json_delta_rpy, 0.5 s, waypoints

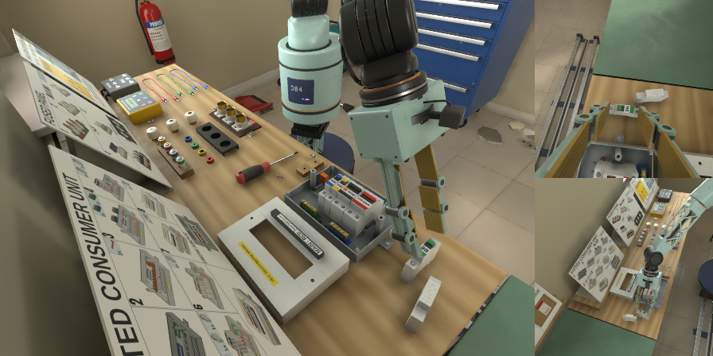R 897 531 101, 20 39 -90, 89 -45 0, 61. Base. Camera 1275 465 534, -63 -39 -67, -44 89 -10

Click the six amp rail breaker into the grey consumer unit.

{"arm": {"position": {"x": 0.8, "y": -0.3, "z": -24.9}}, "base": {"forward": 0.2, "left": 0.3, "turn_left": 0.0}}
